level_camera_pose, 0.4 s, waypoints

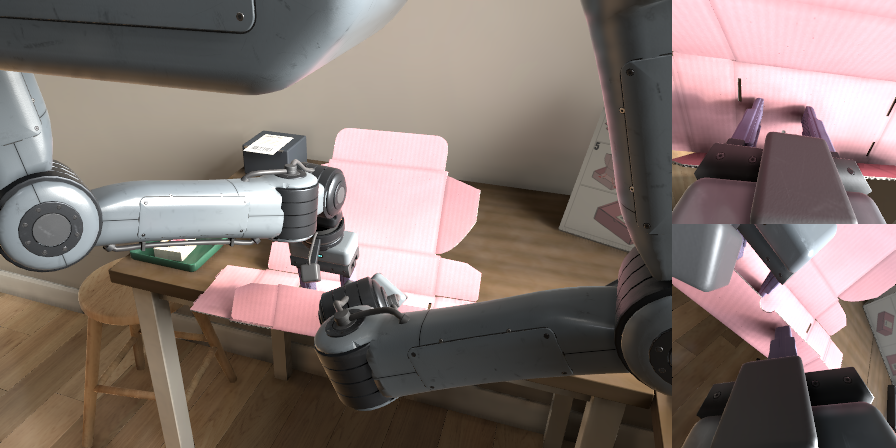R 54 513 683, 17 57 80, 66 -67 34, 0. L -15 551 780, 7 98 19, 94 0 -35, 56. Base. Camera 1289, 0 48 88, 100 1 0
R513628421517557580566433534000 L496638445507598519594500465056 B500500500

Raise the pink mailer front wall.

R525613413500570572570449549038 L496640445508598519593499464056
